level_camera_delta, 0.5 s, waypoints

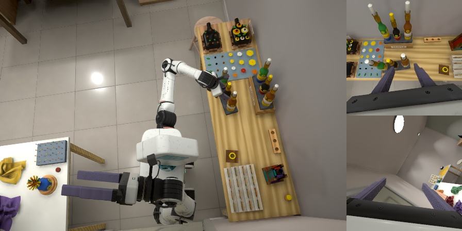R -330 671 62, -97 -24 8, -20 91 36, 128. L 157 1367 620, 45 89 10, 24 0 -97, 68. Base. Camera 1694, -10 94 33, 99 10 0

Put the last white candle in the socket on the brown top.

R500500500 L467479492500500501501 B500500500
